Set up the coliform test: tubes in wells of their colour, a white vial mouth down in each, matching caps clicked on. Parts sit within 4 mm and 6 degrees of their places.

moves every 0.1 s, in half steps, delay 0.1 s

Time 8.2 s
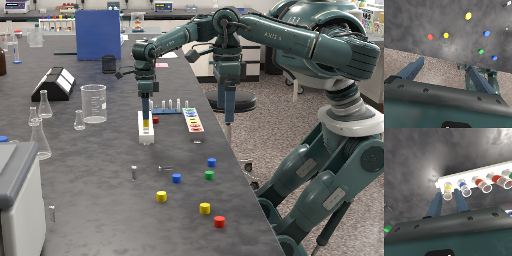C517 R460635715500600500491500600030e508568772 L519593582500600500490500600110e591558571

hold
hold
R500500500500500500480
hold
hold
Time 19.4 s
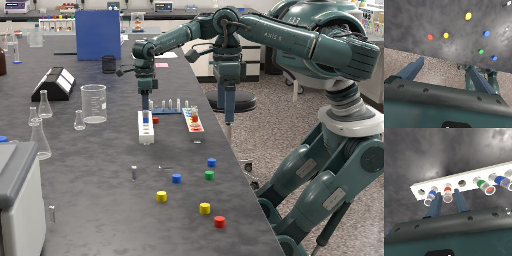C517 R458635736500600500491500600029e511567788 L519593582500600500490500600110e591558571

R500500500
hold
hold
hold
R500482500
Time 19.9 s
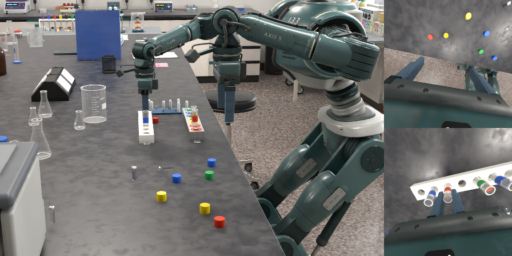C517 R458635736500600500491500600019e511567788 L519593582500600500490500600110e591558571

R500448500
R506422497
R523414492
R551430482
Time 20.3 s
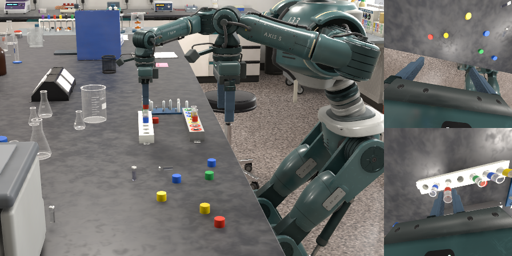C517 R461619735500600500491500600019e512560790 L519593582500600500490500600110e591558571

R581454468
R602478462e512478524
R610494459
R609508458
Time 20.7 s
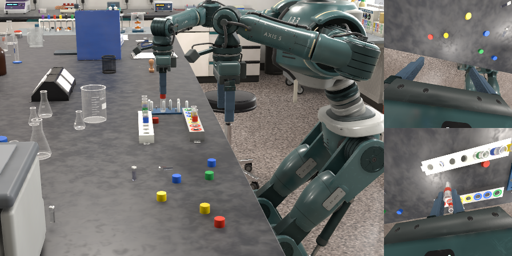C517 R483615727499600500490500600019e514556795 L519593582500600500490500600110e591558571

R609520458
R598532462
R575544470
R546542482
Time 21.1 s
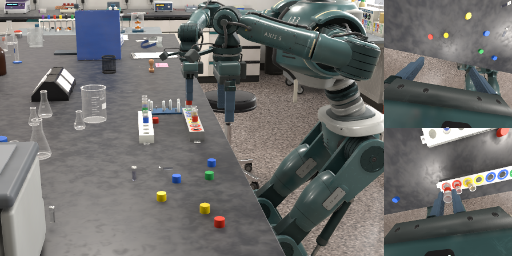C517 R500621721500600500491500600019e513558794 L519593582500600500490500600110e591558571

R520522492
R505504498
hold
hold
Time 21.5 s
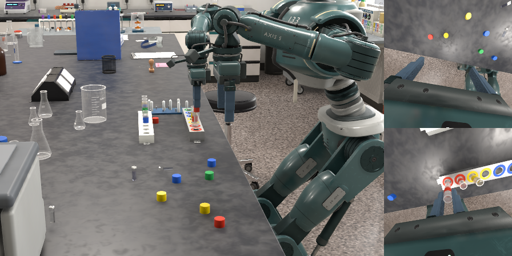C517 R502624720500600500491500600019e513560793 L519593582500600500490500600110e591558571

R500510500
R500520500
R500534500
R500542500
R500540500
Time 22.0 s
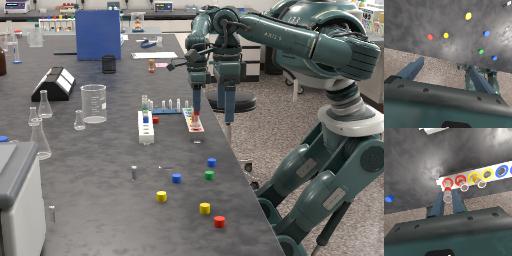C517 R502630720500600500491500600019e513563793 L519593582500600500490500600110e591558571

R501530498e498508495
R501518498
hold
hold
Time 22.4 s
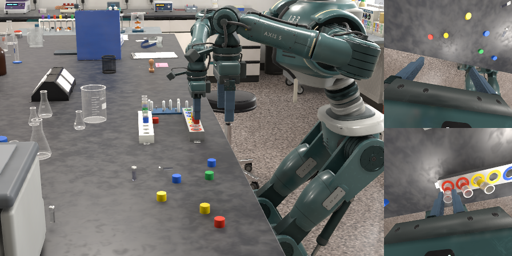C517 R502635720500600500491500600019e513564792 L519593582500600500490500600110e591557571

hold
R500498500500500500512
hold
hold
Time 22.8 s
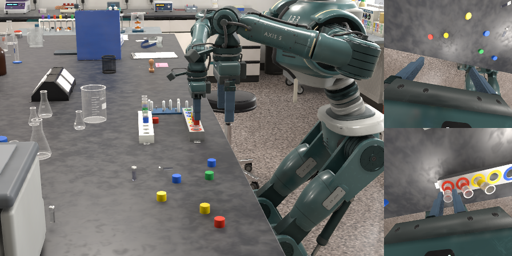C517 R502634720500600500491500600030e513564792 L519593582500600500490500600110e591557571

hold
R500498500
R499480502
R492460502
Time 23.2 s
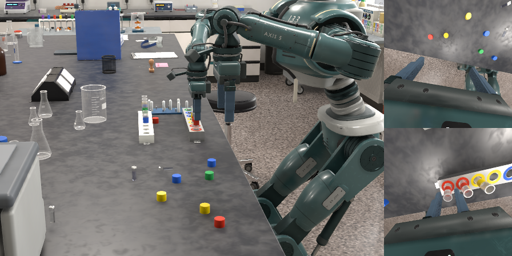C517 R502632720500600500491500600031e513563792 L519593582500600500490500600110e591557571

R463446505
R427444509
R399462514
R389486517
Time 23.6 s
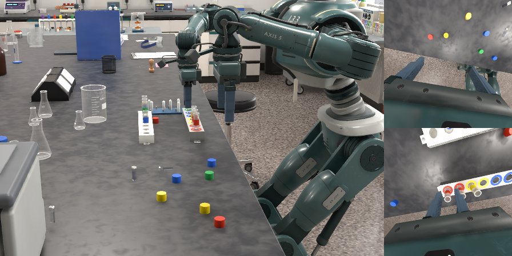C517 R486622722500600500491500600031e513559792 L519593582500600500490500600110e591557571

R386506518
R387518517
R397534515
R414546513
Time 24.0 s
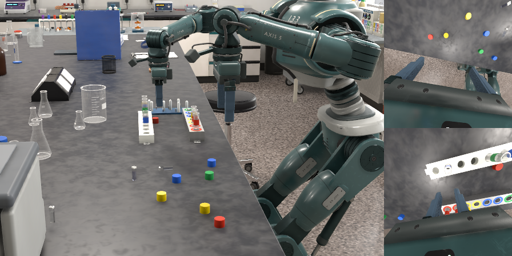C517 R463627725501600500491500600031e510562785 L519593582500600500490500600110e591557571

R449552507
R480550503
R498534499
hold
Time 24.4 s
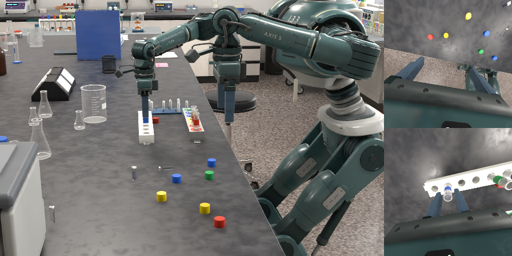C517 R459635726500600500491500600031e509567780 L519593582500600500490500600110e591557571

hold
hold
R499500502500500500480
hold
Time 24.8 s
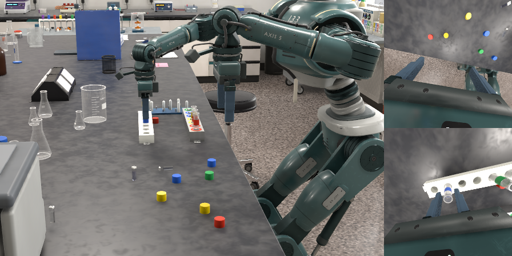C517 R459635726500600500490500600027e509567780 L519593582500600500490500600110e591557571

hold
hold
R500494500
R500470500
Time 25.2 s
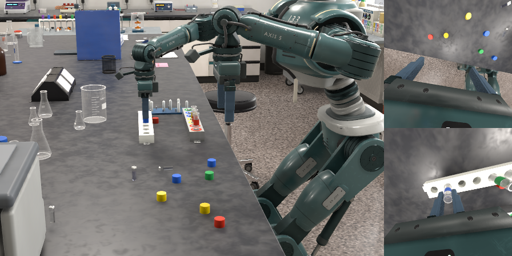C517 R459635726500600500490500600019e509567780 L519593582500600500490500600110e591557571

R500442500
R505426503
R514426512
R536448535
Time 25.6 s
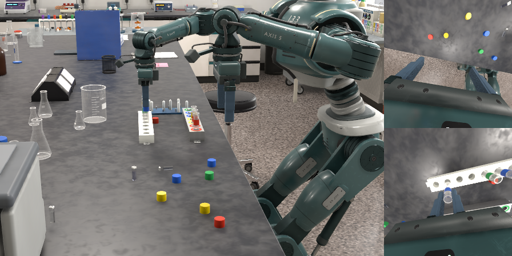C517 R461619728500600500490500600019e510560783 L519593582500600500490500600110e591557571

R560476557e528478579
R576498570
R579506572
R579512572
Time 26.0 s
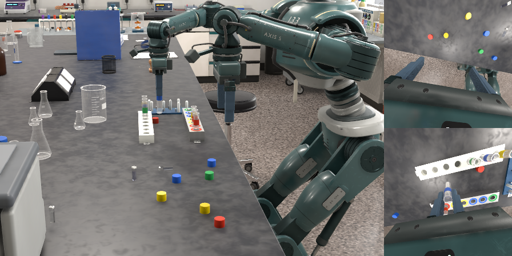C517 R477618742499600500490500600019e518558802 L519593582500600500490500600110e591558571

R578516571
R578520571
R576520570
R567518561
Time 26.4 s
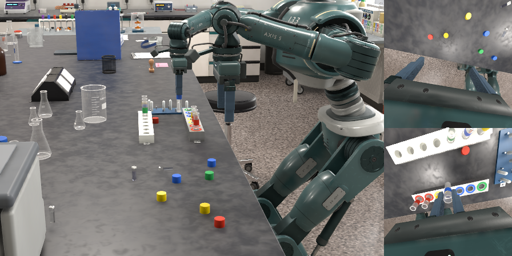C517 R493622757499600500490500600019e531559819 L519593582500600500490500600110e591558571

R554516547
R531510528
hold
hold
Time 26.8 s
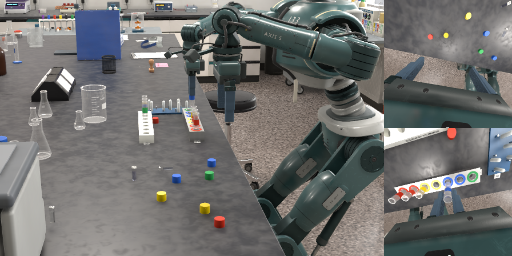C517 R498624762500600500490500600019e538561825 L519593582500600500490500600110e591558571

hold
R498508499
R498520499
R498534499
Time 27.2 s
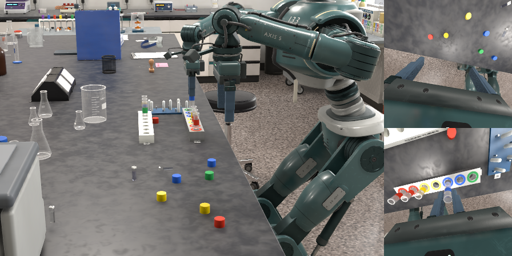C517 R498626762500600500490500600019e538561824 L519593582500600500490500600110e591558571

R497542501e493506496
R500540500
R500532500
R500518500
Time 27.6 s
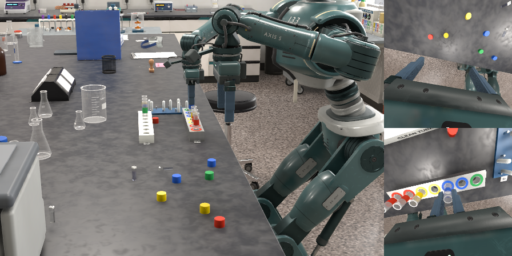C517 R498634762500600500491500600019e537563824 L519593582500600500490500600110e591558571

hold
hold
hold
R500500500500500500512
hold
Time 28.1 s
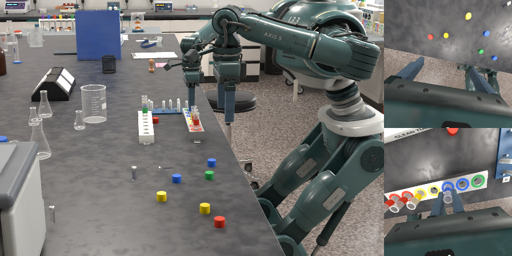C517 R498635762500600500491500600022e536563824 L519593582500600500490500600110e591558571

hold
hold
R500488500
R500470500
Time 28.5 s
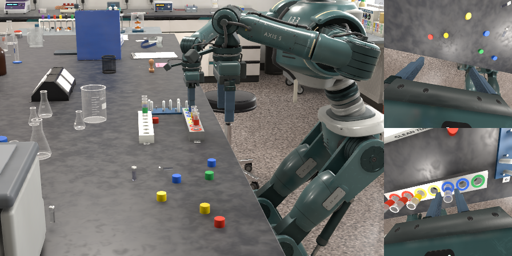C517 R498634762500600500491500600031e537563824 L519593582500600500490500600110e591558571

R480452503
R448442508
R414450513
R394474516
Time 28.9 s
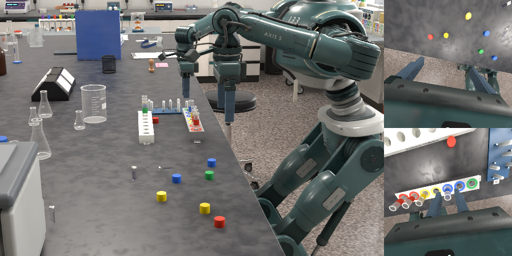C517 R485623764500600500490500600031e534560822 L519593582500600500490500600110e591558571

R387496517
R384512517
R391526517e448508440
R404540514
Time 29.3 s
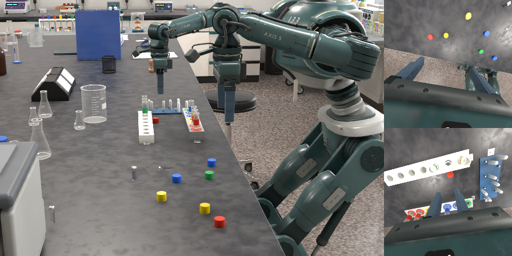C517 R461626767501600499491501600031e524561811 L519593582500600500490500600110e591558571

R433550512
R469552506
R493542501
R500520500
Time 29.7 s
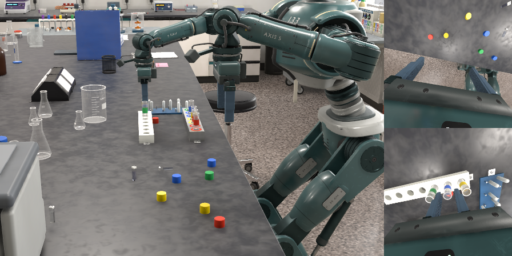C517 R455634768501600500490501600031e519565804 L519593582500600500490500600110e591558571

hold
hold
R500500500
R500500500500500500480
hold
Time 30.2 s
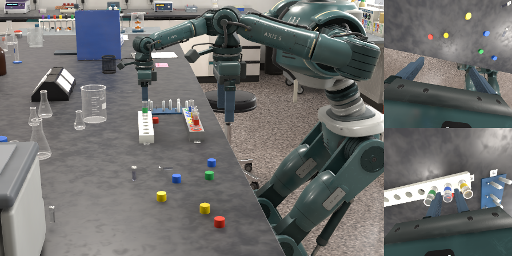C517 R455635768500600500490500600027e519566804 L519593582500600500490500600110e591558571

hold
hold
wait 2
R500486500
R500456500
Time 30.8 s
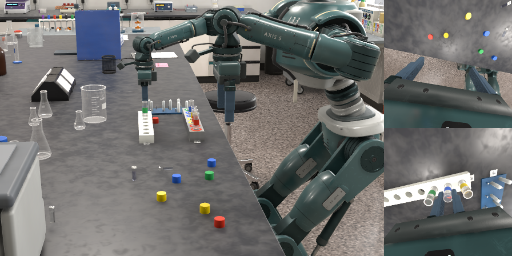C517 R455634768500600500490500600019e519565804 L519593582500600500490500600110e591558571

R502432501
R511426501
R535442503
R569468507
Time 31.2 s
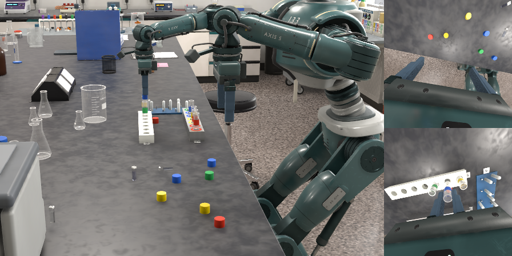C517 R457621768500600500490500600019e522560808 L519593582500600500490500600110e591558571

R595494510
R604506510
R604512510e562496558
R605516511
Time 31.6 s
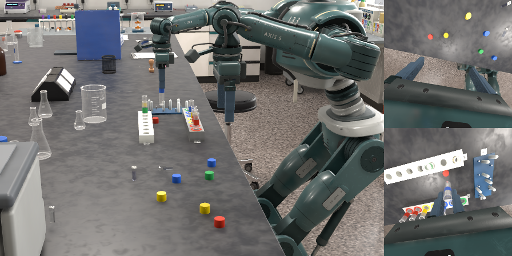C517 R479620771499600500490500600019e534559821 L519593582500600500490500600110e591558571

R597518509
R584520509
R559516504
R527508501
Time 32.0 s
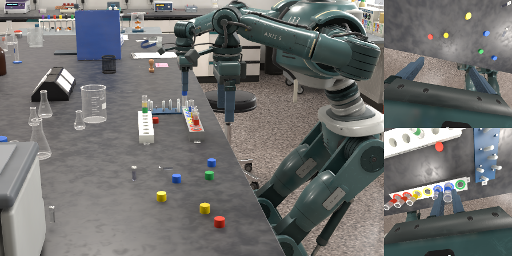C517 R496624772500600500491500600019e545560829 L519593582500600500490500600110e591558571

hold
R500502500
hold
R499506502
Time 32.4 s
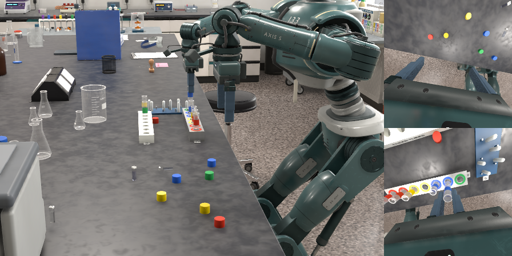C517 R497624772500600500490500600019e545560829 L519593582500600500490500600110e591558571

R500514500
R500526500
R500538500
R500542500
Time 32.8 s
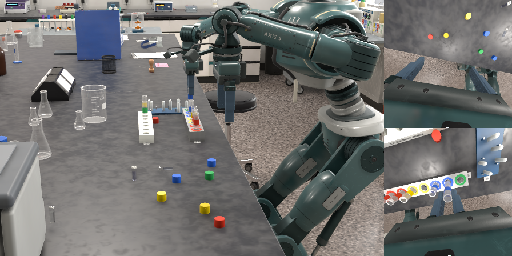C517 R497629772500600500490500600019e544562829 L519593582500600500490500600110e591558571

R500536500
R500524500
R500512500
hold
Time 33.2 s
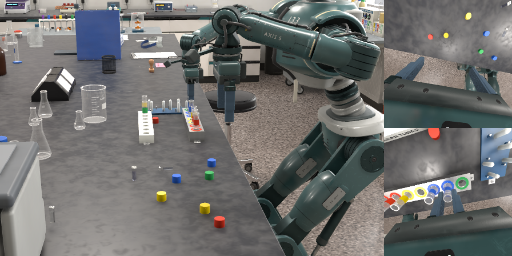C517 R497635772500600500490500600019e544564829 L519593582500600500490500600110e591558571

hold
hold
R500500500500500500512
hold
hold
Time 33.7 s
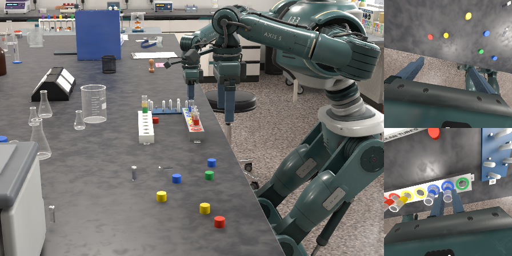C517 R497635772500600500490500600027e544564829 L519593582500600500490500600110e591558571

hold
R500488500
R500468500
R478452502
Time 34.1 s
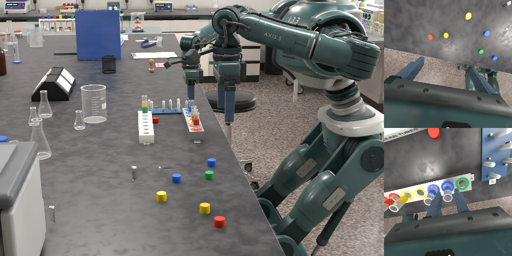C517 R497632772500600500490500600031e544563829 L519593582500600500490500600110e591558571

R444442507
R414452513e459480471
R396474517e447482460
R387496517e440496452
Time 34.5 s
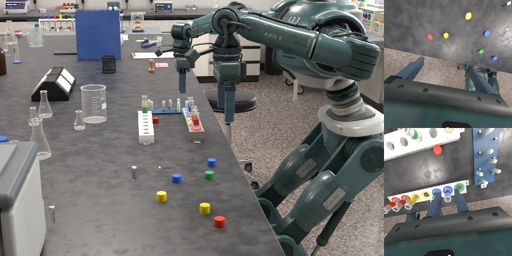C517 R481622775501600500490500600031e537559824 L519593582500600500490500600110e591558571

R382510516e435504443
R392526515
R404540514
R433548512
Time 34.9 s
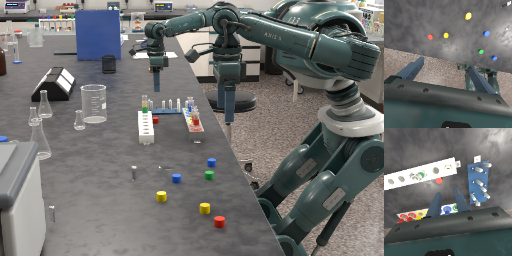C517 R458627778501600499490501600031e524562811 L519593582500600500490500600110e591558571

R467552507
R492542502
R500522500
hold
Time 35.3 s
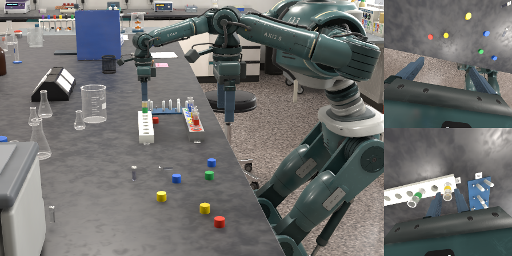C517 R454635779500600500490500600031e521565808 L519593582500600500490500600110e591558571

hold
hold
R500500500500500500480
hold
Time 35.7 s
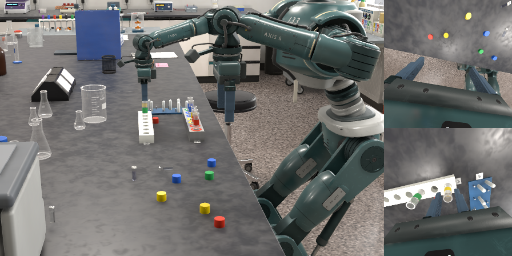C517 R454635778500600500490500600029e521565808 L519593582500600500490500600110e591558571

hold
hold
hold
hold
R500484500
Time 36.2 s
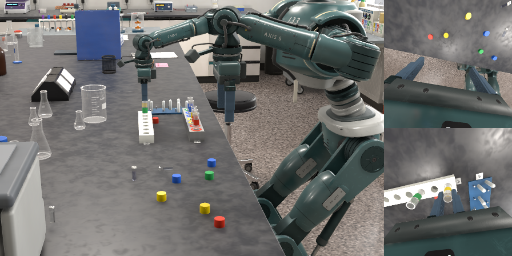C517 R454634778500600500490500600019e521565808 L519593582500600500490500600110e591558571

R500456500
R503432499
R509420496
R529432484
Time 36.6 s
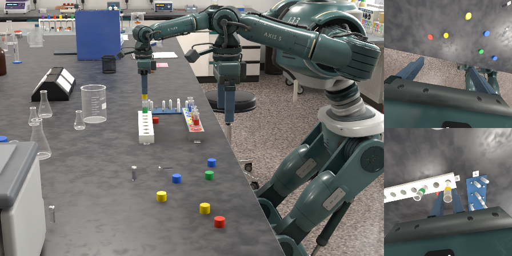C517 R455622778500600500490500600019e523560809 L519593582500600500490500600110e591558571

R558458463
R581482450
R590494446
R591504444
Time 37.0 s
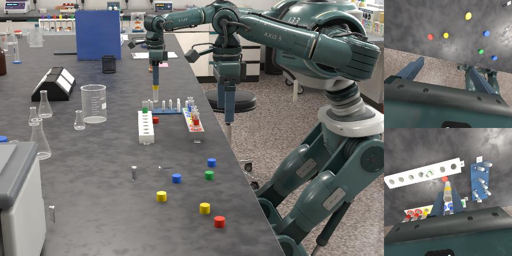C517 R472616768500600500490500600019e528558816 L519593582500600500490500600110e591558571

R589510443e515496515
R589516443
R591518444
R581524450
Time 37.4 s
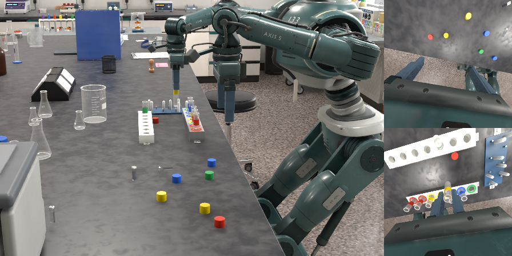C517 R491620756500600500490500600019e531558819 L519593582500600500490500600110e591558571

R567528459
R545526472
R521512486
hold
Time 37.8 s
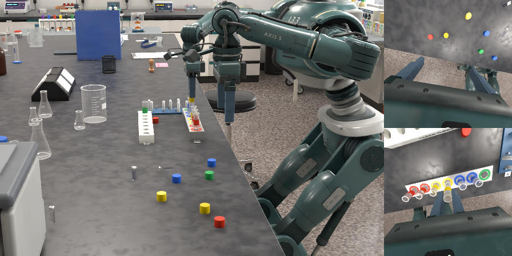C517 R499624751500600500490500600019e530560818 L519593582500600500490500600110e591558571

hold
hold
R499510502
R502520501
R502534501
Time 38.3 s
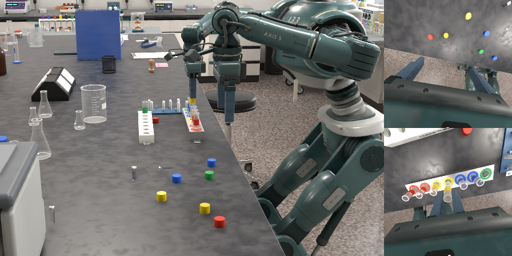C517 R499626751500600500490500600019e530560818 L519593582500600500490500600110e591558571

R500542500
R500542500
R500532500
R500518500
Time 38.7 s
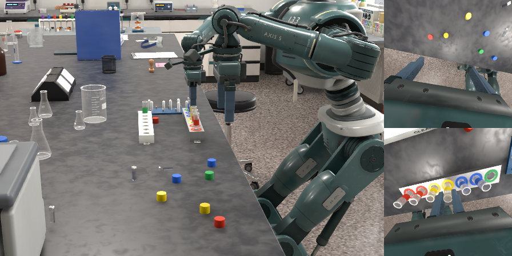C517 R499634751500600500490500600019e530564818 L519593582500600500490500600110e591558571

hold
hold
hold
R500498500500500500512
hold
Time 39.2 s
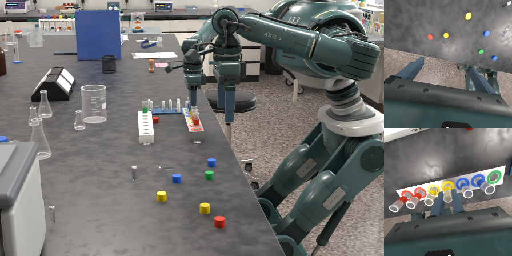C517 R499635751500600500490500600019e530564818 L519593582500600500490500600110e591558571

R500500500
hold
R500490500e498488499
R500470500
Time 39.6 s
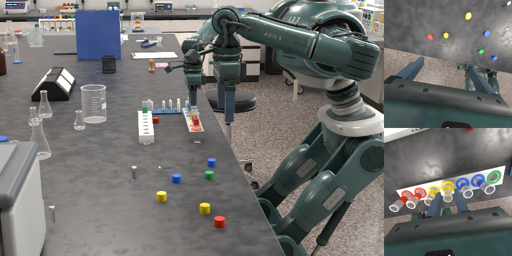C517 R499634751500600500490500600031e530563818 L519593582500600500490500600110e591558571

R478450502
R444440507
R412452512
R394474516
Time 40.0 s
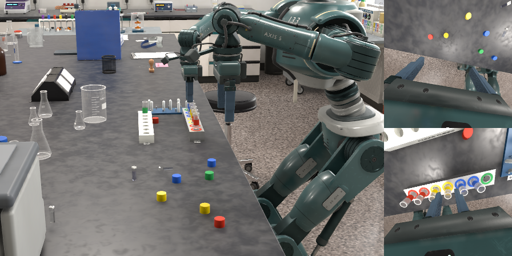C517 R491624752500600500490500600031e528559816 L519593582500600500490500600110e591558571

R387496517
R385512516
R392526515
R404538514
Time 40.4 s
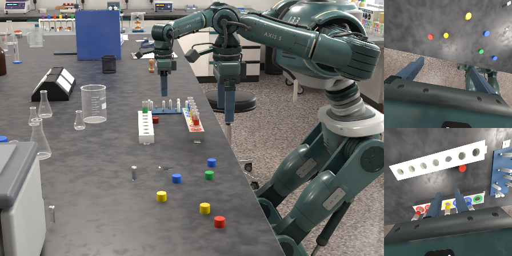C517 R465624756501600500490501600031e520561806 L519593582500600500490500600110e591558571

R431548511
R468552505e485516474
R492544502e496514491
Re500508500
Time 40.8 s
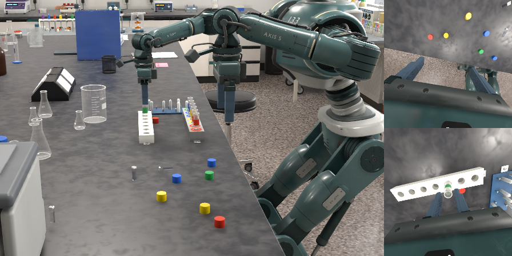C517 R456634757501600500490500600031e516565799 L519593582500600500490500600110e591558571

R500506500
hold
hold
R500502500500500500480
